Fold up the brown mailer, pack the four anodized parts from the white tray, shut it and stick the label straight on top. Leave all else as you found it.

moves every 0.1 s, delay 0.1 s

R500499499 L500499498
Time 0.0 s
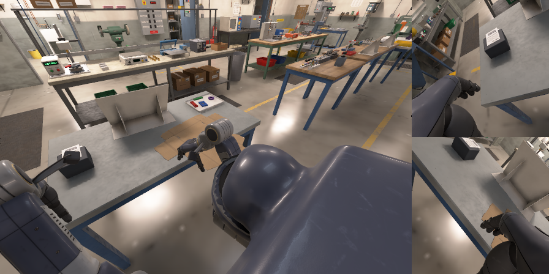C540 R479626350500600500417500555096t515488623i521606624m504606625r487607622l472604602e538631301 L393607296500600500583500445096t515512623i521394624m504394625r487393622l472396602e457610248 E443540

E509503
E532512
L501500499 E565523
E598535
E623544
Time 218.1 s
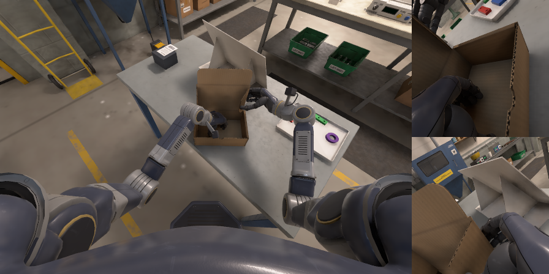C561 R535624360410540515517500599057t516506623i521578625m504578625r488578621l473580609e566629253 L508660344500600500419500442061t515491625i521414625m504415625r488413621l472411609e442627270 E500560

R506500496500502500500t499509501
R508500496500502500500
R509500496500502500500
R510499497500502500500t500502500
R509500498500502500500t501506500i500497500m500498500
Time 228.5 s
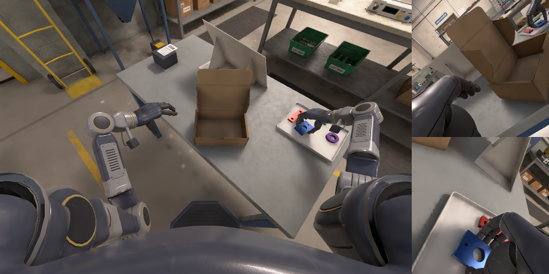C561 R617660349500600500442500581047t516515624i521577625m504577625r487575622l473574609e597608263 L453632336527593526433538436096t515512623i521396625m504394625r488394621l472395602e439632246 E500560

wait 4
R500499499
R500496499
R500491499
R499484499
R495479498500501500500t499522496m501493498
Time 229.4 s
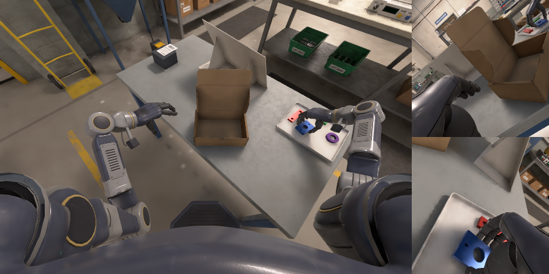C561 R616658349500600500442500581047t516514625i521576626m504576626r487575622l473572609e597608263 L453632336527593526433537436096t515512623i521396625m504394625r488394621l472395602e439632246 E500560

R480478493500503500500
R464480487500505500500
R455483484500506500500
R453485484500505500500e481520479
R452487485500504500500e481517482
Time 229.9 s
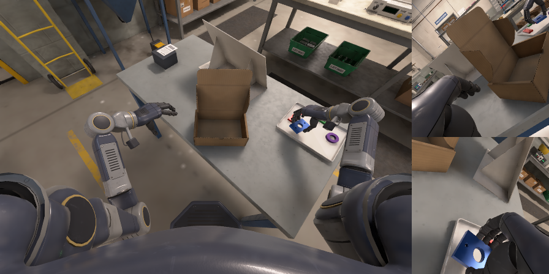C561 R601648344500600500448500586047t515514625i521576626m504576626r487575622l473572609e592615255 L453631336527593526433537436096t515512623i521396625m504394625r488394621l472395602e439632246 E500560

R453488485500504501500
R453489484500504501500
R453490484500504500500
R453490484500504500500
R453490484499504500500
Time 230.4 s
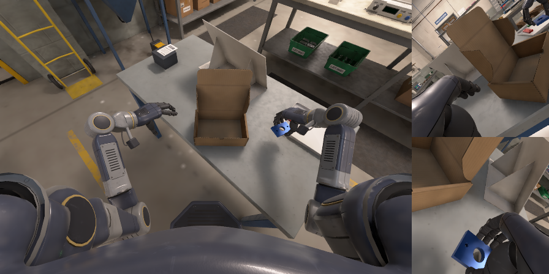C561 R573642335500600501456500590047t515514625i521576626m504576626r487575622l473572609e576626246 L453632336527593526433537436096t515512623i521396625m504394625r488394621l472395602e439632246 E500560

R453490485499504500500
R453490485500504500500
R453490485500504500500e478507493
R453491485500505501500e480505494
R453492485500505501500e482504495
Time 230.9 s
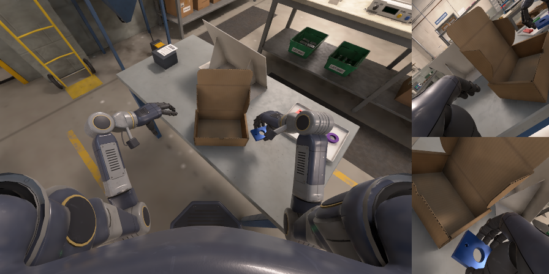C561 R550637328500600500463500593047t515514625i521576626m504576626r487575622l473572609e565630243 L453632336527593526433537436096t515512623i521396625m504394625r488394621l472395602e439632246 E500560

R453492489500505500500e490502500
R456495500
R458498510
R460500517
R461501520
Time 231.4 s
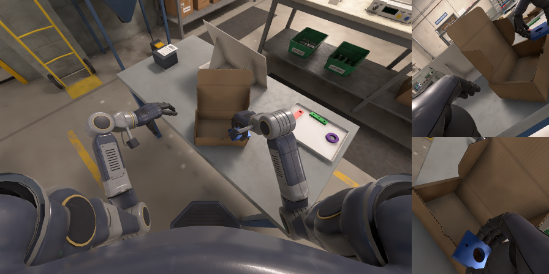C561 R526635328501600500468500595047t515514625i521576626m504576626r487575622l473572609e564630247 L453632337527593526433538436096t515512623i521396625m504394625r488394621l472395602e439632246 E500560

R462502521
R462503521
R463505521
R466509519 L500499499
R478521513e494496512
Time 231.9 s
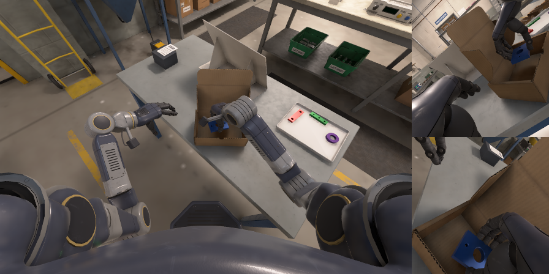C561 R505637340501600500468500595047t515514625i521576626m504576626r487575622l473572609e568624269 L453632336527593526433538436096t515512623i521396625m504394625r488394621l472395602e439632246 E500560

R491531506
R500532500
R505527497
R505521497
R503517498
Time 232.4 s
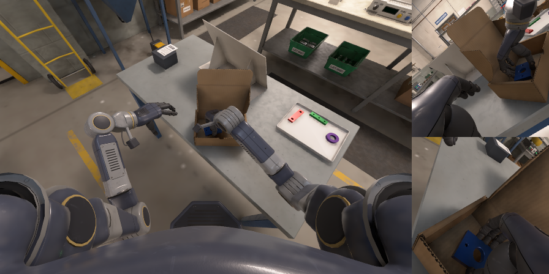C561 R502652342500600500468500595047t515514625i521576626m504576626r487575622l473572609e565625267 L453632336527593526433538436096t515512623i521396625m504394625r488394621l472395602e439632246 E500560

R501515499t499523496i499488498m500492498r501496499
R501514499
R501511499
R500507499
hold
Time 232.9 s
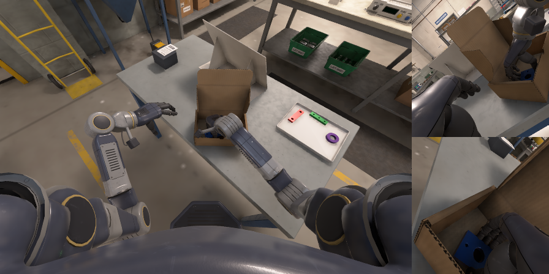C561 R502660342500600500468500595047t515514625i521576626m504576626r488574621l473572609e564627262 L453632336527593526433538436096t515512623i521396625m504394625r488394621l472395602e439632246 E500560

R500500499
Ri500488498r501497500
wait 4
Rt499522496m500493498
Rt499510499i500494499m500496499r500499500
Rt500499500i500501500m500501500r500501500
Rt500499500i500502500m500502500r500502500l500502500
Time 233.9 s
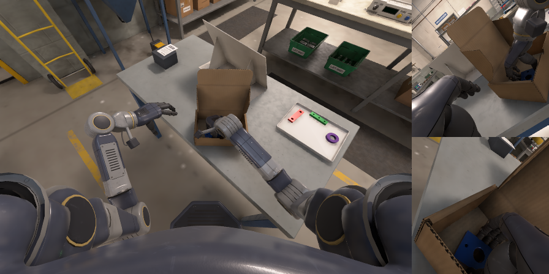C561 R502660342500600500468500595050t515512625i521577626m504576626r488576622l473572609e564627262 L453632336527593526433538436096t515512623i521396625m504394625r488394621l472395602e439632246 E500560

Rt500498500i500503500m500503500r500503500l500504500
Rt500497500i500504500m500504500r500504500l500505500
Rt500493500i500508500m500510500r500510500l500513500
Rt500495500i500507500m500509500l500513500
Rm500508500
Rt501500500r499502500l500503499
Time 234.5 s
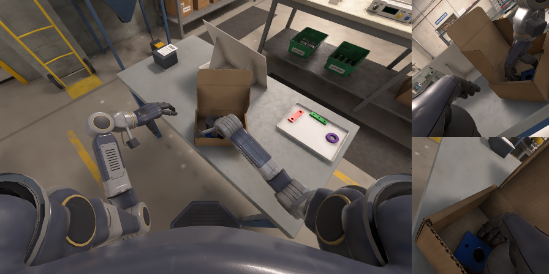C561 R502660342500600500468500595064t514506625i521585626m504585625r488585622l472587610e564627262 L453632336527593526433538436096t515512623i521396625m504394625r488394621l472395602e439632246 E500560

Rm501503500
Rt500501500
Rm500499500
R500499499m500497500
R500497499
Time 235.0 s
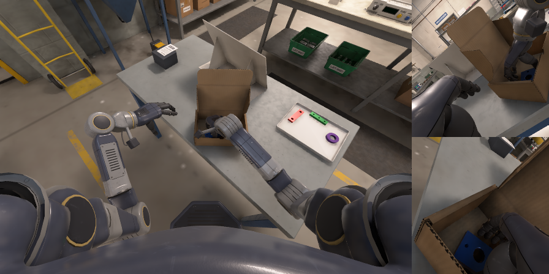C561 R502660342500600500468500595066t515507625i521586626m504589625r487587622l473586610e564627262 L453632336527593526433538436096t515512623i521396625m504394625r488394621l472395602e439632246 E500560

R501491499
R501483499
R499475500e505493517
R495466501e505489525
R498462501e504488525
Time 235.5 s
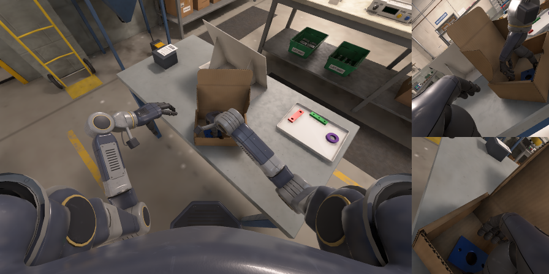C561 R502652342500600500469500595065t515507625i521586626m504587625r487587622l473586610e565626265 L453632336527593526433538436096t515512623i521396625m504394625r488394621l472395602e439632246 E500560

R502461498e504489521
R514470491
R527482483
R537491478
R539495477
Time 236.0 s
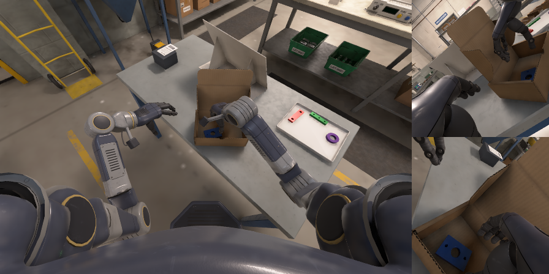C561 R509636337500600500468499595065t515507625i521586626m504587625r487587622l473586610e568623269 L453632336527593526433538436096t515512623i521396625m504394625r488394621l472395602e439632246 E500560

R539498477
R539499478
R539499480e486509463
R540499482
R544499488499501500500
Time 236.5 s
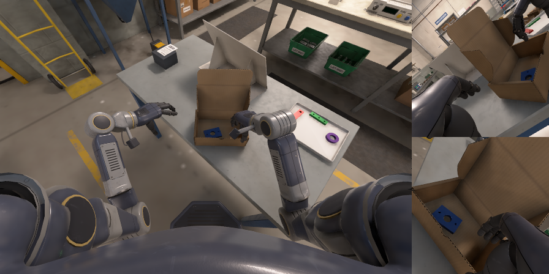C561 R533635326500600501468499595065t515507625i521586626m504587625r487587622l473586610e561631243 L453632337527593526433538436096t515512623i521396625m504394625r488394621l472395602e439632246 E500560

R548498496499502500500
R551498502500503499500
R552498504
R552498504500502500500e525494504
R552498504500502500500
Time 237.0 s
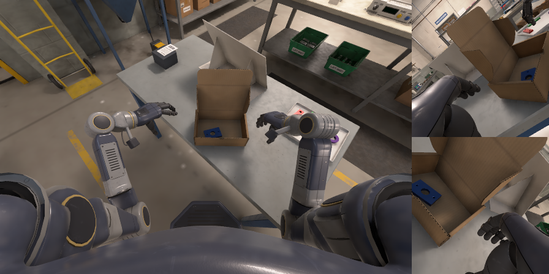C561 R557634326500600500472500596065t515507625i521586626m504587625r487587622l473586610e563631241 L453632337527593526433538436096t515512623i521396625m504394625r488394621l472395602e439632246 E500560

R552498504500503500500
R551498505
R551498505500502499500
R551498505500502499500
R551498504500502500500e527486503
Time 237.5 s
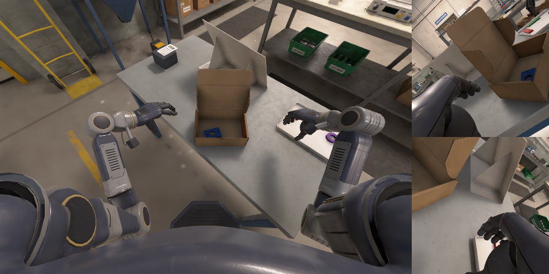C561 R585633329500600500475500597065t515507625i521586626m504587625r487587622l473586610e577626243 L453631337527593526433538436096t515512623i521396625m504394625r488394621l472395602e439632246 E500560

R551499504500502500500e527485503
R551499504500503499500e525485504
R550499505
R551498505501502500500
R550499505501502500500
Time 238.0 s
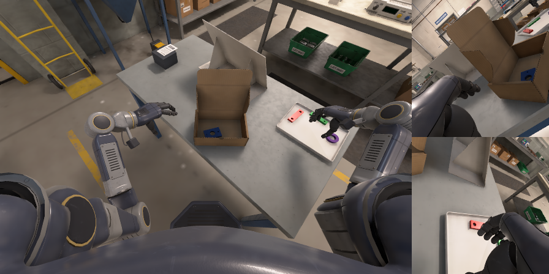C561 R614633332500600499479501598065t515507625i521586626m504587625r487587622l473586610e591618246 L453632336527593526433538436096t515512623i521396625m504394625r488394621l472395602e439632246 E500560

R550499505500502499500
R550500504500502499500
R548500504501503499500
R543501504e518477511
R534503503500502499500
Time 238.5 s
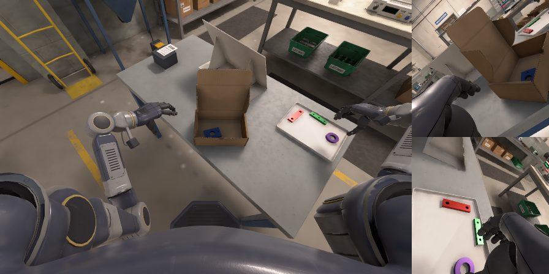C561 R641634335500600500483500599065t515507625i521586626m504587625r487587622l473586610e602607252 L453631336527593526433538436096t515512623i521396625m504394625r488394621l472395602e439632246 E500560

R525504501500503499500
R513504500
R505501500
R500499499
hold
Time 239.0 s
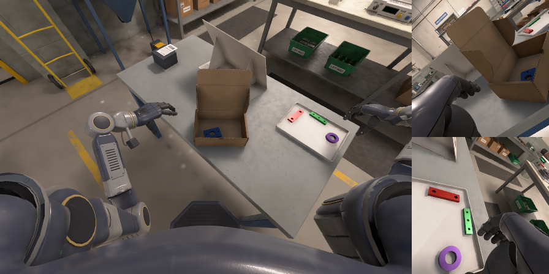C561 R651635336500600500486500599065t515507625i521586626m504587625r487587622l473586610e606600255 L453632336527593526433537436096t515512623i521396625m504394625r488394621l472395602e439632246 E500560

R498499499500500500500
hold
R499499499
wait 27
R494518498r500499500l499502499
R490536497t500506500i500497500m500498500
R489544497t500501500i500499500m500499500
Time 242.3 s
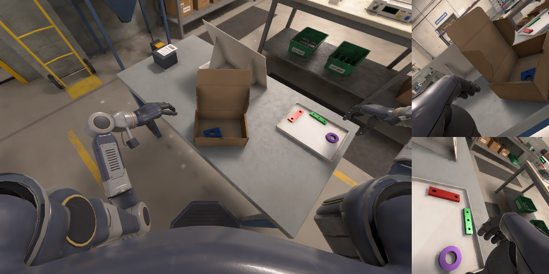C561 R650638335500600500486500599065t515507625i521586626m504587625r487587622l473586610e605602255 L453632336527593526433537436096t515512623i521396625m504394625r488394621l472395602e439632246 E500560

R490542498t500507500i500496500m500497500
R494532499t500498500i500501500m499500500l499504499
R497520499
R499512499m500501500l499504499
R499508499l499503499
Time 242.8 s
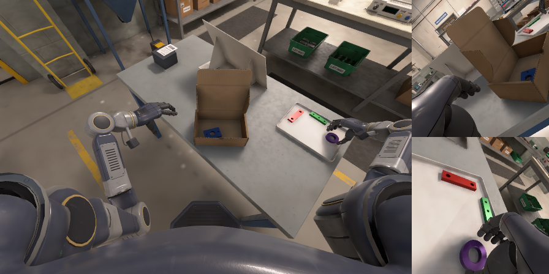C561 R646658335500600500486500599061t515509625i521585626m504585625r487586622l473587610e600609255 L453632336527593526433537436096t515512623i521396625m504394625r488394621l472395602e439632246 E500560

R500504499
hold
hold
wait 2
Rt500504500i500496500m500495500r500495500l500498500
Rl500498500
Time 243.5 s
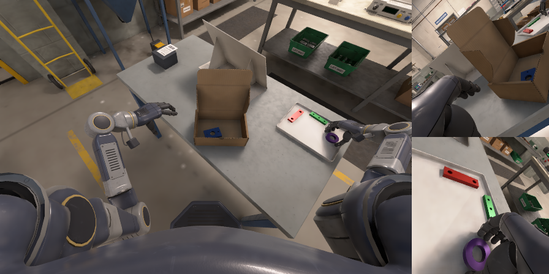C561 R646660335500600500486500599062t515508625i521586626m504585625r487586622l472588610e599609255 L453632337527593526433538436096t515512623i521396625m504394625r488394621l472395602e439632246 E500560

Ri500496500m500495500r500495500l500499499
Rt500504500i500495500m500495500r500495500l499502498
Rm500495500r500495500
Rt500504500i500495500m500495500r500495500
Rt500504500i500495500m500495500r500495500l500497500
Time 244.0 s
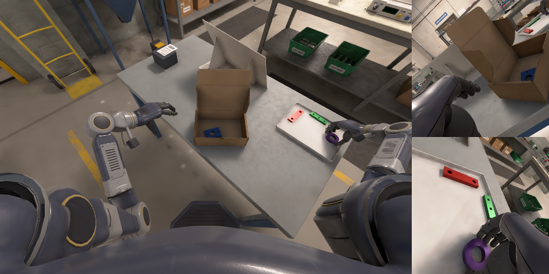C561 R646660335500600500486500599053t515511625i521580626m504578625r487578622l473584610e599609255 L453632337527593526433538436096t515512623i521396625m504394625r488394621l472395602e439632246 E500560

Rt500499500i500495500m500501500r500495500l500494500
Ri500494500m500501500r500495500
Ri500494500r500495500l500495500
Rt500502500i500498500m500499500r500499500l500493500
Rt501512499i500496499m500497499
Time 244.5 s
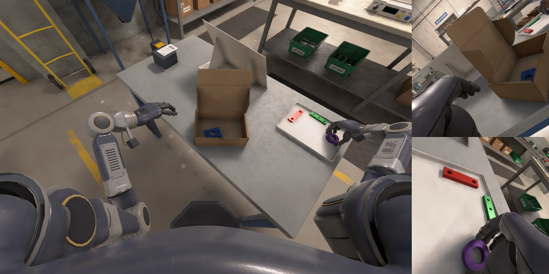C561 R646660335500600500486500599051t515510625i521575626m504577625r487570622l473578609e599609255 L453632336527593526433537436096t515512623i521396625m504394625r488394621l472395602e439632246 E500560

Rt501520497i500492498m500495499
Rt502523496i499488497m500494498
Rt501520497
Rt501521496i499484497m500491498r500498500l500498500
hold
hold
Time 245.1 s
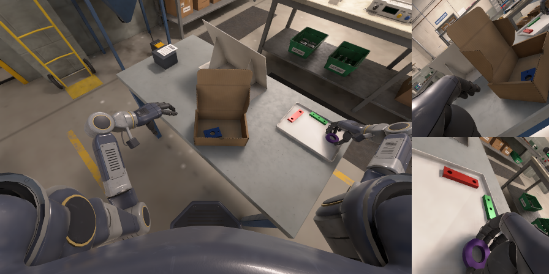C561 R646660335500600500486500599047t515514624i521576625m504576625r487569622l473571609e599609255 L453632336527593526433537436096t515512623i521396625m504394625r488394621l472395602e439632246 E500560

hold
R499500498
R499499498
R499496498
R499491499
R499484500e505496497
R495479499
R477479496500498500500
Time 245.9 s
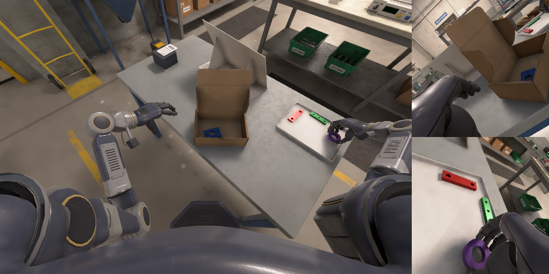C561 R646656335500600500486500599047t515514624i521575625m504576625r487568622l473571609e600609254 L453631336527593526433537436096t515512623i521396625m504394625r488394621l472395602e439632246 E500560

R459482495500497500500
R451485494500497500500
R449488494
R448490494500498501500
R449490494500498501500e478515489
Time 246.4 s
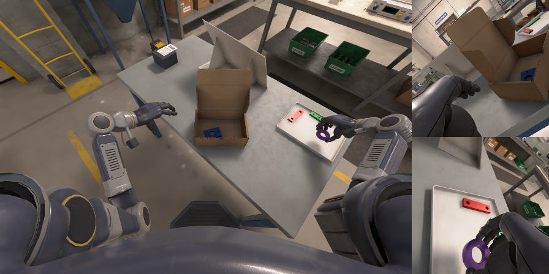C561 R623648332501600500482500598047t515514624i521575625m504576625r487568622l473571609e591617247 L453631336527593526433537436096t515512623i521396625m504394625r488394621l472395602e439632246 E500560

R449491494500498500500e479513490
R449491494500497500500
R448492494
R448492494499498501500
R449492494499498501500
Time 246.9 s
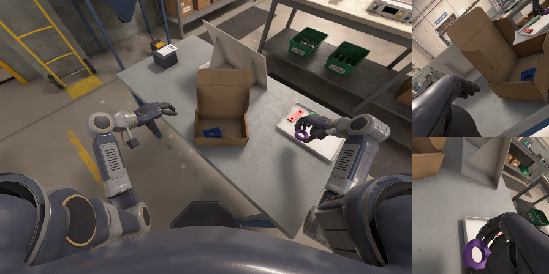C561 R596643330500600500478500598047t515514624i521575625m504576625r487568622l473571609e578626242 L453632336527593526433537436096t515512623i521396625m504394625r488394621l472395602e439632246 E500560

R449492494500497500500
R449492494
R449492494500498500500
R449493494500498501500e483504497
R449493494500498501500
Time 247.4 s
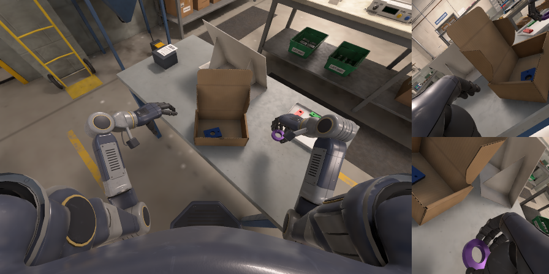C561 R568639327500600500474500597047t515514624i521575625m504575625r487568622l473571609e564630241 L453632337527593526433537436096t515512623i521396625m504394625r488394621l472395602e439632246 E500560

R450492494500498500500
R449493494500497500500
R449493495500497500500
R450493497500497501500
R452494503
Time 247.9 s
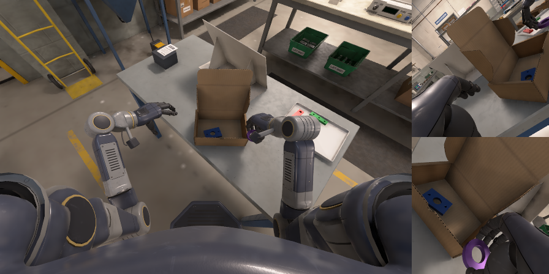C561 R540635325500600500470500595047t515514624i521575625m504576625r487568622l473571609e558632240 L453631337527593526433538436096t515512623i521396625m504394625r488394621l472395602e439632246 E500560

R457496511500499500500
R466499523
R475502534e526484548
R485507540e517484541
R493514538e508488527
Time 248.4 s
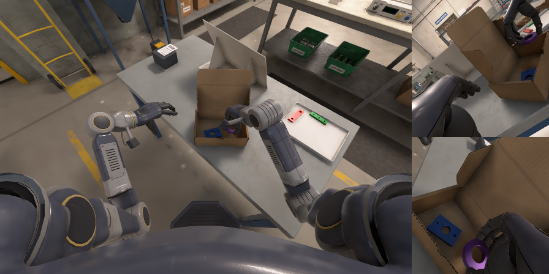C561 R521635336501600500468500595047t515514624i521575625m504575625r487568622l473571609e570627258 L453631337527593526433538436096t515512623i521396625m504394625r488394621l472395602e439632246 E500560

R498524523
R500532507
R501532499
R502528498
R502522499
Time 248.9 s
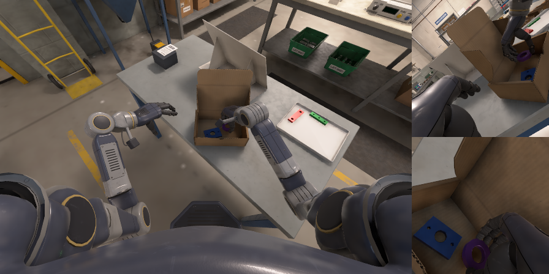C561 R520650344500600500468500595047t515514624i521575625m504575625r487568622l473571609e569626260 L453632336527593526433538436096t515512623i521396625m504394625r488394621l472395602e439632246 E500560

R502517499
R501515499
R500514499
R500511499
R500507499
